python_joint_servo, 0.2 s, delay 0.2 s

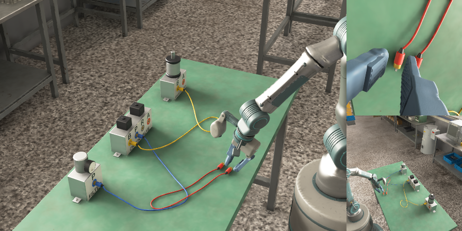R joints -38 1 138 -25 30 153, 359 195 59, 31 -3 -95, 95 -7 31, 23. Torso joints 21. Base. Camera -236 1387 1180, 47 -67 -57, -82 -57 -1
arm.servo_j([-0.671, 0.024, 2.402, -0.434, 0.525, 2.670])
arm.gripper.move(0.023)
torso.move(0.021)
base.move(0.000, 0.000, 0.000)

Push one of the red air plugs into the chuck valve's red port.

arm.servo_j([-0.670, 0.024, 2.402, -0.432, 0.526, 2.668])
base.move(0.001, 0.000, 0.000)
